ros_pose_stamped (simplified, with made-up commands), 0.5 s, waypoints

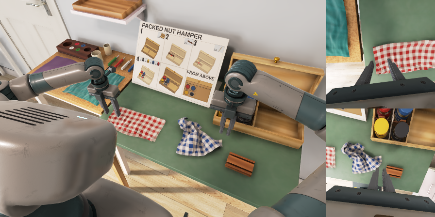R 525 -199 919, 0 0 -100, -8 -100 0, 14. L 552 315 815, 0 -4 -100, -1 -100 4, 52. Base. Camera 28 -169 1569, 61 26 -75, 33 -94 -5
right_pose: {position: {x: 0.5254, y: -0.1994, z: 0.9186}, orientation: {x: 0.999, y: -0.039, z: 0.001, w: 0.001}}
right_gripper: {position: 0.0138}
left_pose: {position: {x: 0.5524, y: 0.3151, z: 0.8154}, orientation: {x: 1.000, y: -0.005, z: 0.000, w: 0.020}}
left_gripper: {position: 0.0517}
base: {forward: 0.0000, left: 0.0000, turn_left: 0.000}

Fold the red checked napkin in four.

right_pose: {position: {x: 0.5253, y: -0.1993, z: 0.9185}, orientation: {x: 0.999, y: -0.039, z: 0.001, w: 0.000}}
left_pose: {position: {x: 0.5521, y: 0.3147, z: 0.7904}, orientation: {x: 1.000, y: -0.003, z: 0.000, w: 0.021}}
base: {forward: 0.0000, left: -0.0001, turn_left: 0.000}
